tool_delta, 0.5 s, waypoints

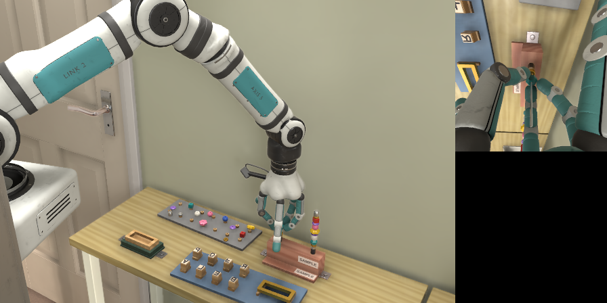R 129 728 1076, 0 100 -1, 99 0 13, 16, tips 0 -16 147, 104 -34 137, 10 13 146, -9 13 147, -104 -33 137. Base. Camera 832, 0 44 90, 100 0 0

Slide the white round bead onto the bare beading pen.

R506494422500501499510t500495500i508498494m503504500r497504500l494498495 B499501500
